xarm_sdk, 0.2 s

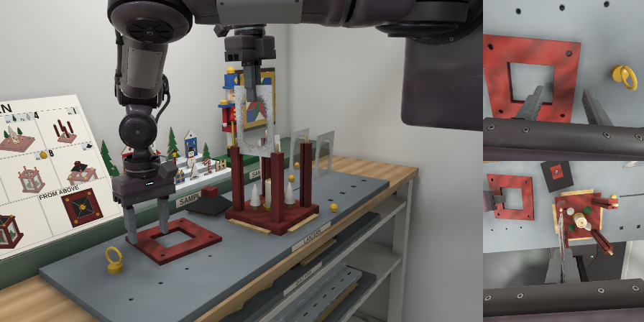R 452 61 307, -5 0 -100, 0 -100 0, 2. L 544 289 56, 0 0 -100, 15 99 0, 58. Base. Camera -82 719 391, 64 -73 -26, -76 -65 -3
right.set_servo_cartesian([451.9, 60.7, 306.6, -179.9, 2.6, -0.1])
right.set_gripper_position(17)
left.set_servo_cartesian([543.6, 289.1, 56.3, 179.9, 0.1, 171.2])
left.set_gripper_position(445)
base.move(0.0, 0.0, 0.0)

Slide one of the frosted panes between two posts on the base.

right.set_servo_cartesian([446.9, 60.5, 291.0, -179.8, 1.1, -0.1])
right.set_gripper_position(0)
left.set_servo_cartesian([543.5, 289.0, 56.4, 179.8, 0.1, 171.2])
